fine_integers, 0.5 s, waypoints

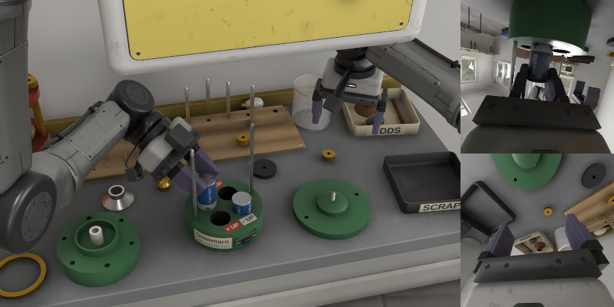R 241 -240 130, 0 0 -100, 48 88 0, 94. L 179 31 91, -56 -63 -54, 75 -66 0, 32. Base. Camera -558 140 786, 74 -16 -65, -21 -98 0
24053,-23961,12978,7777,30434,8,9400,17862,3075,9091,22440,10088,-12205,3227,0,0,0

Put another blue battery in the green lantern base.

24050,-23959,12979,7778,30435,8,9400,17918,3050,6180,22432,10086,-12210,2619,-5,-4,-3
